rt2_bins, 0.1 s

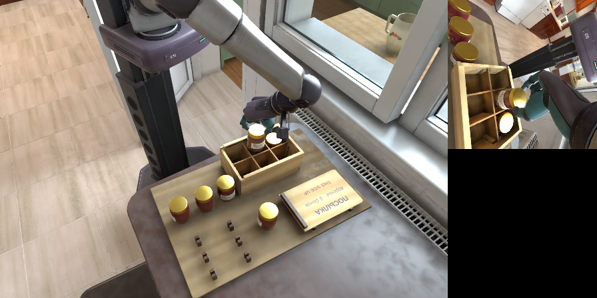R 423 33 166, -12 25 -96, -91 -41 0, 28, tips 16 18 124, 15 77 126, 6 45 63, -10 43 56, -22 42 51. Base. Camera 792 -482 817, -46 46 -76, 74 68 -4

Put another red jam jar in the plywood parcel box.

0 128 128 119 128 128 128 221 128 128 128 128 128 128 128 128 128 128 128 128 128 128 128 128 128 128
